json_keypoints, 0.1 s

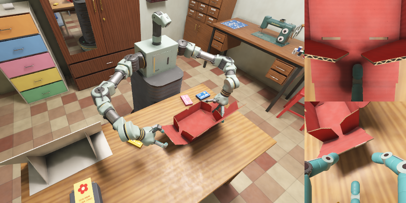R 573 -324 115, 12 70 -70, 63 -60 -49, 66, tips 0 -41 147, 36 21 146, -35 21 147. L 539 158 12, 2 -30 -95, -85 -51 15, 139, tips 0 111 127, 100 -59 124, -3 4 143. Base. Camera 941 -612 876, -59 37 -71, 53 85 1
{"right": {"points": [558.0, -408.5, 199.3, 545.7, -298.2, 136.5, 600.0, -350.1, 94.0], "thumb": [0.0, -41.2, 146.8], "index": [35.9, 20.6, 146.4], "middle": [-35.4, 20.7, 146.6]}, "left": {"points": [537.1, 194.4, 126.7, 472.1, 117.2, 24.2, 606.2, 198.6, 0.7], "thumb": [0.0, 111.3, 126.6], "index": [100.1, -58.6, 123.8], "middle": [-2.8, 3.7, 142.6]}, "base": [0.0, 0.0, 0.000]}

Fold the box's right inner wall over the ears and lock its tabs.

{"right": {"points": [557.6, -400.3, 142.5, 545.5, -288.7, 82.1, 599.8, -339.6, 38.6], "thumb": [0.0, -40.7, 146.4], "index": [35.7, 20.4, 146.3], "middle": [-35.2, 20.5, 146.9]}, "left": {"points": [536.8, 192.7, 121.5, 469.7, 115.4, 19.0, 607.1, 197.9, -5.0], "thumb": [0.0, 111.3, 126.4], "index": [101.3, -57.8, 123.3], "middle": [-15.1, -2.6, 149.1]}}
